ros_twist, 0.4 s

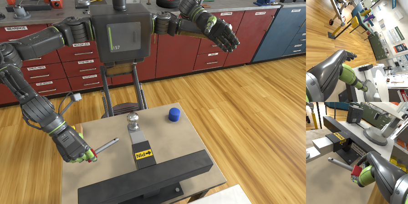R 580 -241 868, -4 28 -96, 94 35 6, 19, tips 15 24 124, 15 72 125, 6 45 63, -10 43 56, -22 42 51. L 472 260 1190, 92 -37 -10, -32 -89 33, 96, tips 15 12 123, 21 -106 124, 4 -106 125, -13 -107 122, -28 -104 102. Base. Camera 922 -158 1427, -66 27 -70, 33 94 5

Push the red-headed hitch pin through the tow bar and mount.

right_twist: {linear: {x: 0.109, y: 0.027, z: -0.016}, angular: {x: 0.02, y: 0.02, z: -0.66}}
right_gripper: {position: 0.005}
right_thumb: {thumb_x: 0.000, thumb_y: 0.000, thumb_z: 0.000}
right_index: {index_x: 0.000, index_y: 0.000, index_z: 0.000}
right_middle: {middle_x: 0.000, middle_y: 0.000, middle_z: 0.000}
right_ring: {ring_x: 0.000, ring_y: 0.000, ring_z: 0.000}
right_little: {little_x: 0.000, little_y: 0.000, little_z: 0.000}
left_twist: {linear: {x: 0.000, y: 0.000, z: 0.000}, angular: {x: 0.00, y: 0.00, z: 0.00}}
left_gripper: {position: 0.096}
left_thumb: {thumb_x: 0.000, thumb_y: 0.000, thumb_z: 0.000}
left_index: {index_x: 0.000, index_y: 0.000, index_z: 0.000}
left_middle: {middle_x: 0.000, middle_y: 0.000, middle_z: 0.000}
left_ring: {ring_x: 0.000, ring_y: 0.000, ring_z: 0.000}
left_little: {little_x: 0.000, little_y: 0.000, little_z: 0.000}
cmd_vel: {linear: {x: 0.000, y: 0.000}, angular: {z: 0.000}}
